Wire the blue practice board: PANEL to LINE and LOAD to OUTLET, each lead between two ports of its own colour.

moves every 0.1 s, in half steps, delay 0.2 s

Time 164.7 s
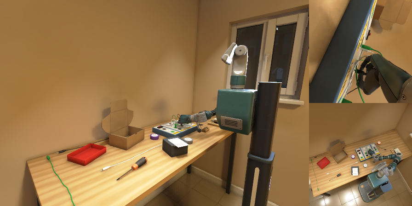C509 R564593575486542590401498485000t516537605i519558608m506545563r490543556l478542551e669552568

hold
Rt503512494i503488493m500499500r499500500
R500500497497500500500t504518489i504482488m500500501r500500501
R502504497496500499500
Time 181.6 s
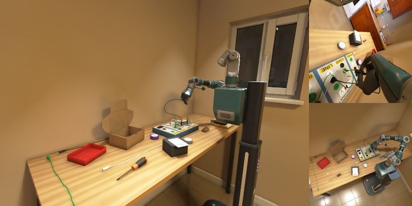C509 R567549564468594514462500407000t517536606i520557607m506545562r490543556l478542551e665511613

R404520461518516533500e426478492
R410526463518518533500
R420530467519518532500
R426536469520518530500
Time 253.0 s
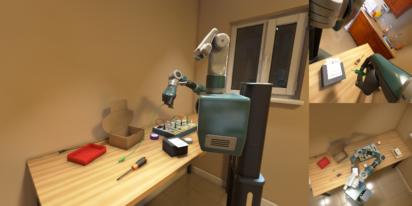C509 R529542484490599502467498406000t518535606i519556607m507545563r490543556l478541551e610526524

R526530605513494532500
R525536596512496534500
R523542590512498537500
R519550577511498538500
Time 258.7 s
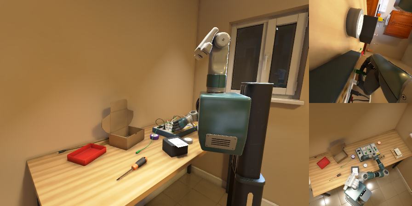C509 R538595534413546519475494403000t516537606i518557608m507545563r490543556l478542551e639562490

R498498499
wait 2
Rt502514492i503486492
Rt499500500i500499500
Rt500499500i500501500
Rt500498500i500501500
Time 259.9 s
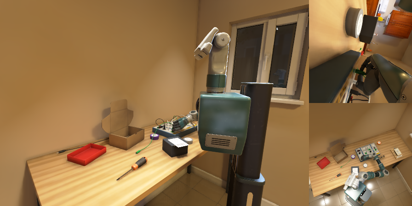C509 R538594534413546520475494403005t516533606i518560608m507545563r490543556l478542551e639562490

R520464487m500500506r500498506l500498505
R526436475501500498500t501497500m500500506r500499504l500499504
R526416462501500496500m500500506r500497504
R516410455498500486500m500499505r500498504l501499503
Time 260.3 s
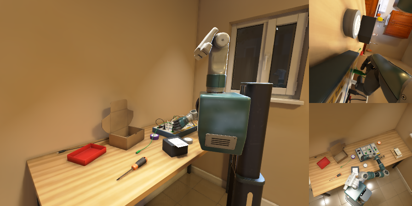C509 R539591533413546520475494403011t516529606i517566608m507544566r490542558l478540553e640561489

R502416451494498475500
R488430453491500466500t500500501m500500502l501499503
R478446459490504463500r500500502
R473462462489510464500
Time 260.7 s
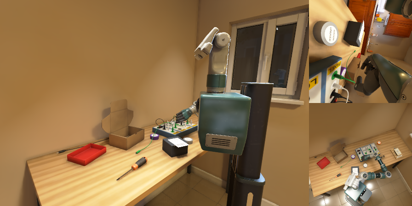C509 R543575525418554519475496403012t517528606i517567608m507543573r490539564l479539557e646551485

R471472466490516467500r500501501l500500501
R471480468490522470500
R472488471490526473500
R469494472488528476500
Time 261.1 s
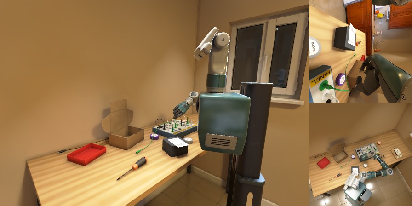C509 R540567517436574518468496405013t517528607i517567608m507544574r490540566l479539559e645537492

R466500475487530478500
R464504478487530478500
R463510480487528478500
R461516478484528478500
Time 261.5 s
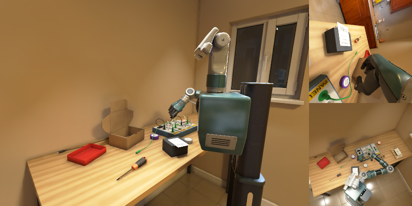C509 R535566512454586522450496413013t517528607i517567608m507544574r490540566l479539559e643528497

R458520479483530480500
R457522478483530480500
R456524479482530481500
R456528479480530483500
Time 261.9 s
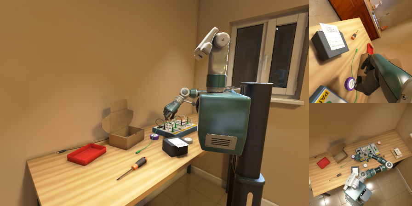C509 R528569508473594520433497425013t517528607i517567608m507544574r490540566l479539559e635520506

R456532479479530484500
R456532479479528484500
R456534482478528486500
R456534482477530488500
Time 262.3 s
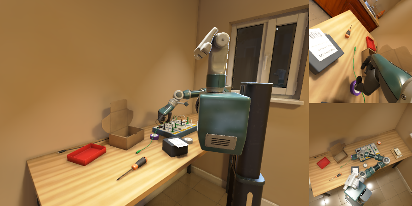C509 R519576503491599509418498443013t517528607i517567608m507544574r490540566l479539559e621518517

R457536480477530488500
R457534480476530489500
R459534482476530489500
R462532481476530492500
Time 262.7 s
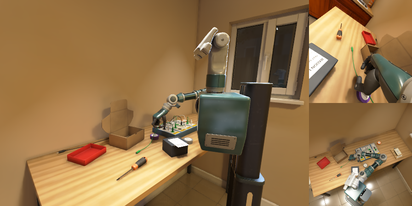C509 R511583500500600496409499459013t517528607i517567608m507544574r490540566l479539559e612520522

R463530480475530494500
R464528481475530496500
R467526480475530496500
R470524480475530496500
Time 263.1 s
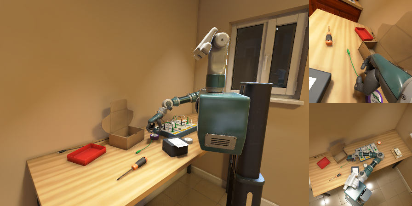C509 R503589495504597478402500478013t517528607i517567608m507544574r490540566l479539559e603524527

R471520478474530498500
R474516478474530501500
R475512476476532502500
R476510475480534503500
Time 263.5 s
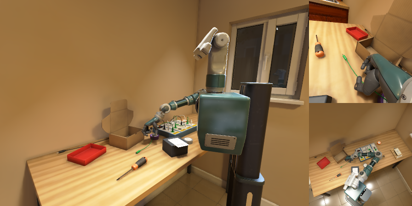C509 R496594491501592460400501499013t517528607i517567608m507544574r490540566l479539559e598527529

R479508474483536502500
R482504471489536502500
R484502471493536502500
R484500471497536500500
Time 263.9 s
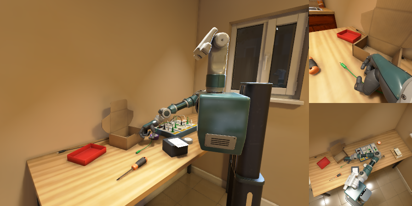C509 R491596487489585448402501522013t517528607i517567608m507544574r490540566l479539559e595528529

R484500468500534500500
R484506465502530501500
R488520469
R494528478
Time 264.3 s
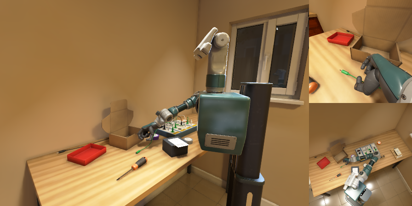C509 R487597481477583450410502545013t517528607i517567608m507544574r490540566l479539559e591531530

R498520489500502500500
hold
hold
hold
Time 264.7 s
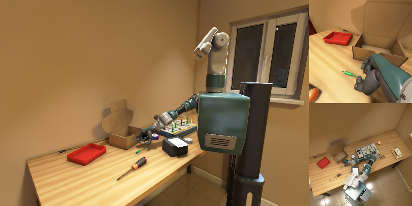C509 R485601477473583452414502551013t517528607i517567608m507544574r490540566l479539559e586535531

R501500498
hold
R498502493
R488510476500502500500
R479520462
R475528454500504500500
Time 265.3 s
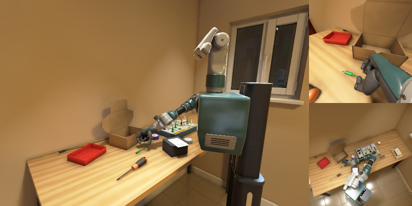C509 R485601476473583452414502552013t517528607i517567608m507544574r490540566l479539559e586536531

R479530462
R486530472
R494528485t500502500i500499500
R499522492t501504498i501496498
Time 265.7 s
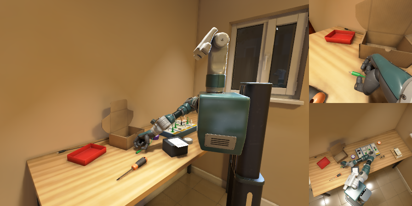C509 R481607469472583452415502553013t517528607i517567608m507544574r490540566l479539559e577544530

R501514496t500501500i500499500
Rt500502499i500497499
Rt500508497i501492497m500500498r500500498l500501498
R501504498500500500500t502514493i503486493m500500497r500500497l501500497
